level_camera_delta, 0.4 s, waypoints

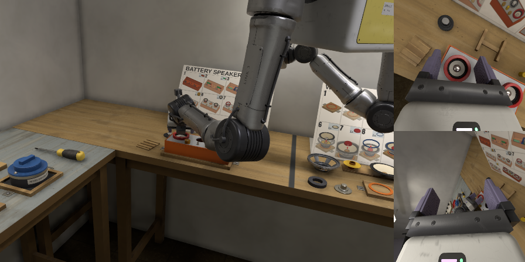R 236 157 1177, -87 21 44, 40 83 38, 94. L -28 423 1083, -2 67 75, 100 0 2, 70. Base. Camera 519, 3 37 93, 100 -7 0

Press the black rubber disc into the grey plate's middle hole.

R500500500 L454519625504554499500 B500500500
